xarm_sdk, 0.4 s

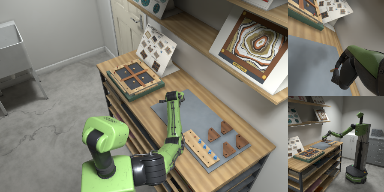R 661 -439 122, -2 -27 -96, 94 -34 8, 0, tips 17 36 106, 19 54 108, 7 45 63, -10 43 55. Base. Camera -415 -119 1294, 72 -6 -70, -14 -99 -6
arm.set_servo_cartesian([661.3, -438.8, 121.8, 175.3, 14.9, 68.6])
arm.set_gripper_position(0)
arm.move_thumb(17.2, 35.9, 105.6)
arm.move_index(18.8, 53.8, 107.7)
arm.move_middle(6.8, 45.2, 62.9)
arm.move_ring(-9.9, 42.9, 55.5)
base.move(0.0, 0.0, 0.0)

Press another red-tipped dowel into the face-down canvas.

arm.set_servo_cartesian([661.3, -438.0, 121.4, 175.4, 15.0, 68.6])
arm.move_thumb(17.8, 42.7, 102.3)
arm.move_index(19.9, 47.2, 104.1)
arm.move_middle(6.8, 44.5, 63.7)
arm.move_ring(-9.9, 42.1, 56.0)
base.move(80.0, 8.3, 12.2)
